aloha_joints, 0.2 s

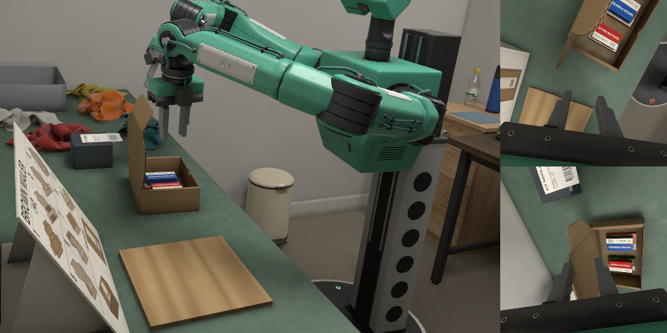R joints 117 32 -99 96 -87 77 -26, 662 -105 1085, 42 10 -90, -91 2 -42, 32. L joints 105 34 -89 80 105 -96 -26, 668 186 1050, 1 -11 -99, -96 -29 3, 36. Torso joints 532. Base. Camera 899 1267 1395, -34 -87 -35, -94 33 8
[1.838, 0.602, -1.556, 1.396, 1.830, -1.681, -0.448, 0.33, 2.034, 0.558, -1.723, 1.673, -1.519, 1.343, -0.446, 0.29, 0.532, 0.000, 0.000, 0.000]

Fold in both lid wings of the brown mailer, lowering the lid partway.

[1.804, 0.562, -1.513, 1.297, 1.834, -1.664, -0.681, 0.33, 1.950, 0.546, -1.684, 1.421, -1.280, 1.472, -0.694, 0.33, 0.532, 0.000, 0.000, 0.000]
